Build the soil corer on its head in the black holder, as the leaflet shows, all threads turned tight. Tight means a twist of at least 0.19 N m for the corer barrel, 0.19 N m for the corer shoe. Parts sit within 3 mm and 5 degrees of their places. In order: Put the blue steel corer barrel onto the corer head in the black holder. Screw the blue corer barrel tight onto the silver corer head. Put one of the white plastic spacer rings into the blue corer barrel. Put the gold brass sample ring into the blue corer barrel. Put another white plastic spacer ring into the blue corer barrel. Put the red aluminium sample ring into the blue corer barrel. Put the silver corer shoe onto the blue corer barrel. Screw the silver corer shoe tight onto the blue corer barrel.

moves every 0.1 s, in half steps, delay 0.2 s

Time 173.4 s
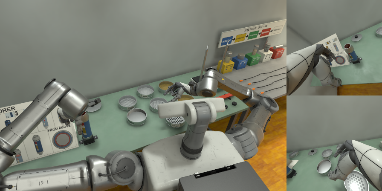C539 R534682468427567487482500598036t513515634i516587635m507547580r489543571e656681447 L427666402501600501570500429071t511493634i525406635m507405635r489457571e393635316

hold
hold
hold
hold
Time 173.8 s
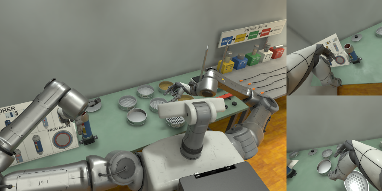C539 R534682468427567487482499598036t513515634i516587635m507547580r489543571e656681447 L427666402501600500570500429071t511493634i525406635m507405635r489457571e392634316

hold
hold
hold
hold
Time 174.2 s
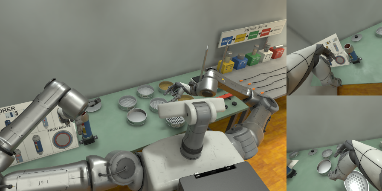C539 R534682468427567487482499598036t513515634i516587635m507547580r489543571e656681447 L427666402501600500570500429071t511493634i525406635m507405635r489457571e393634316

done
